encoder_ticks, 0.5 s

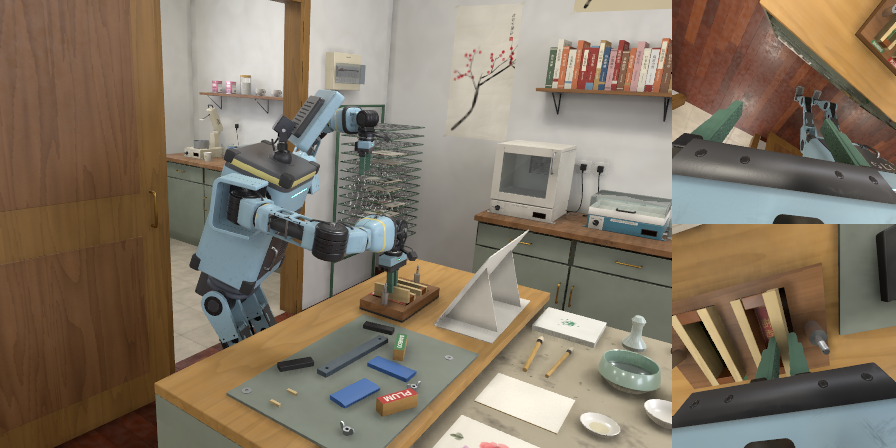R joints 101 23 -89 91 80 -88 88, 511 -88 82, 4 -2 -100, -36 -93 0, 13. L joints 29 124 20 117 134 -97 33, 305 373 402, 0 0 -100, 0 -100 0, 110. Torso joints 462. Base. Camera 717 -1746 742, -23 94 -26, 97 25 4
3195,2314,1039,3080,2954,1047,3052,13,2373,3462,2276,3377,3574,940,2428,110,462,0,0,2048

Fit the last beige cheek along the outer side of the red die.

3191,2314,1038,3085,2950,1049,3058,8,2373,3462,2276,3378,3574,940,2428,110,462,0,0,2048
